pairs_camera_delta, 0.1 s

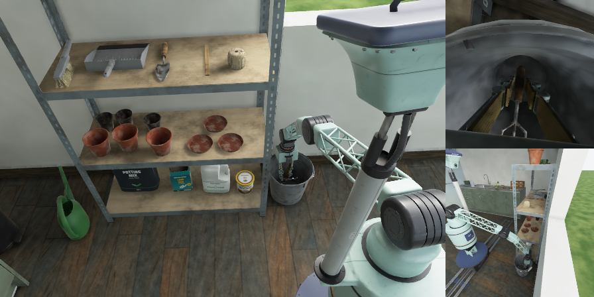R 402 178 2149, 7 76 65, 98 -16 9, 31. Camera 1841, -5 -68 -73

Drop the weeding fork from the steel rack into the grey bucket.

position x=+0 y=+0 z=+0 rotation rx=-0.1 ry=+0.0 rz=+0.0 grip=+23
